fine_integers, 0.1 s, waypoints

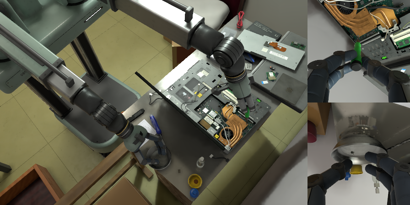R 681 -124 37, 70 10 -71, -15 99 -1, 20, tips 0 -19 146, 12 18 147, -12 18 147. L 833 173 134, 40 11 -91, -64 74 -19, 6, tips 0 11 145, 12 -11 146, -12 -13 146. Camera 864 -259 828, -36 32 -87, 78 62 -10
68079,-12403,3670,-1775,23475,632,1978,0,-1896,14567,1151,1781,14671,-1152,1802,14687,83274,17325,13449,-9898,25249,-645,635,0,1130,14547,1151,-1085,14576,-1152,-1345,14622

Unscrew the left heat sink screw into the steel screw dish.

68141,-12371,3639,-1776,23484,634,1973,0,-1909,14566,1152,1771,14668,-1151,1763,14686,82999,17119,13260,-15496,22440,-919,0,0,-398,13837,1151,-77,14184,-1151,-34,14121
